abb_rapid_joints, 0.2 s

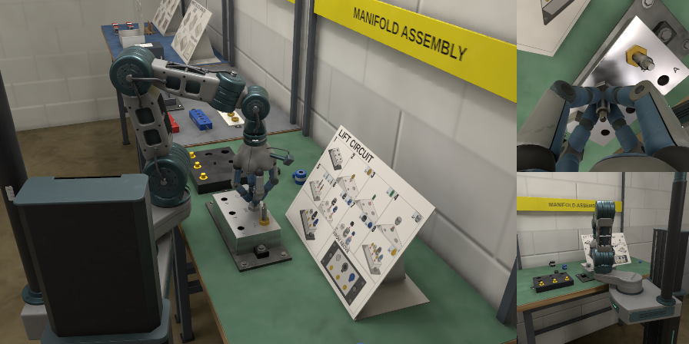R joints 39 55 -20 133 0 67 168, 179 -327 1008, 0 0 -100, -17 99 0, 12, tips 0 -15 157, 16 0 157, 0 16 157, -15 0 157. Torso joints 577. Base. Camera -922 -248 1701, 87 -7 -49, -7 -100 1
MoveAbsJ [38.6,54.6,-19.6,132.6,-0.5,67.1,167.7], vmax, fine, tool0;
g_MoveTo 11.7;
Set_thumb [0.0,-15.1,156.8];
Set_index [15.5,0.0,157.0];
Set_middle [0.0,15.6,157.1];
Set_ring [-15.2,0.0,156.8];
Set_torso [577.3];
Set_base [0.0,0.0,0.0];

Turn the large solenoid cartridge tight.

MoveAbsJ [38.6,54.7,-19.5,132.3,-0.6,67.3,168.1], vmax, fine, tool0;
g_MoveTo 17.4;
Set_thumb [0.0,-19.1,156.8];
Set_index [19.5,0.0,157.0];
Set_middle [0.0,19.6,157.0];
Set_ring [-19.2,0.0,156.8];
